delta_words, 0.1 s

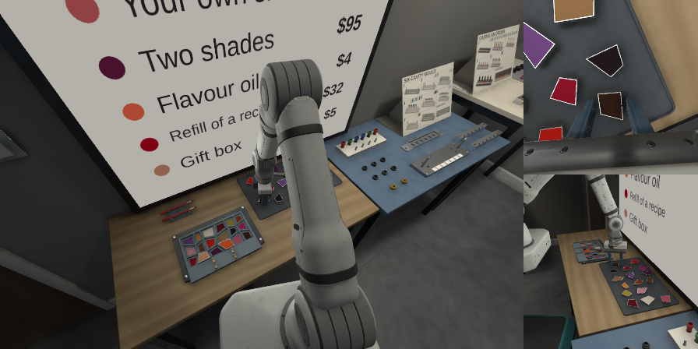R 10 751 548, 0 100 0, 5 0 -100, 43. Base. Camera 774, 0 74 67, 100 0 0

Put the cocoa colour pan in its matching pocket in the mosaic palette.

R right 1 close 38
